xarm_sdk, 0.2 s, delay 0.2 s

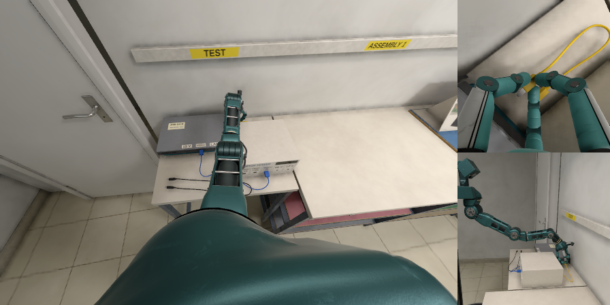R 707 -272 858, 12 -40 -91, -97 -24 -3, 9, tips 0 -14 151, 9 5 150, -12 7 151. Base. Head -17 55. Camera 99 -21 1467, 55 -17 -82, -30 -96 0
arm.set_servo_cartesian([707.2, -272.2, 858.0, -178.4, -24.5, -76.8])
arm.set_gripper_position(53)
arm.move_thumb(0.0, -14.0, 150.9)
arm.move_index(9.4, 5.4, 150.3)
arm.move_middle(-12.1, 7.0, 151.2)
base.move(0.0, 0.0, 0.0)
head.move(-17.2, 55.0)

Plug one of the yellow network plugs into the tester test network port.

arm.set_servo_cartesian([706.4, -272.3, 863.6, -178.5, -24.4, -76.7])
arm.set_gripper_position(0)
arm.move_thumb(-1.0, -2.0, 143.9)
arm.move_index(-0.3, 0.6, 144.8)
arm.move_middle(3.9, -7.0, 139.2)
base.move(0.1, 0.0, 0.0)
head.move(-17.0, 54.9)
